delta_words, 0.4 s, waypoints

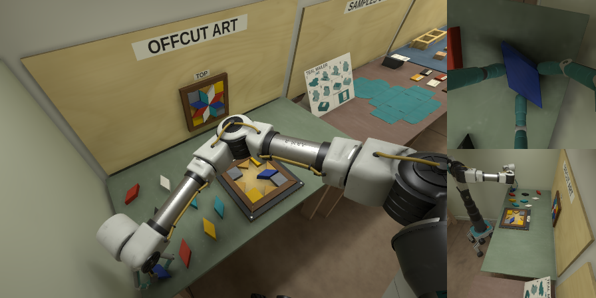R -256 757 181, 0 100 0, -98 0 -22, 42, tips 0 -27 199, 25 14 200, -23 12 199. Base. Camera 788, -4 73 68, 100 5 0

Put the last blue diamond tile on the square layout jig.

R right 20 up 46 away 23 ccw 1 close 15t500503499i493495498m505499499 B500500500
